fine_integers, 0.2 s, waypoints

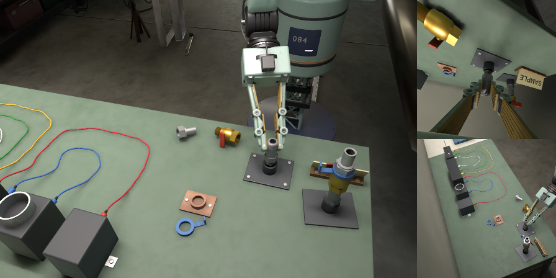R 828 -9 98, 80 28 -54, -33 94 0, 26. Base. Camera 1398 53 680, -65 -26 -71, -32 95 -6
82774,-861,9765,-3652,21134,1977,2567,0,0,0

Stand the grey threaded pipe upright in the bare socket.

82747,-910,8730,-3648,21107,1977,48,-42,12,-1
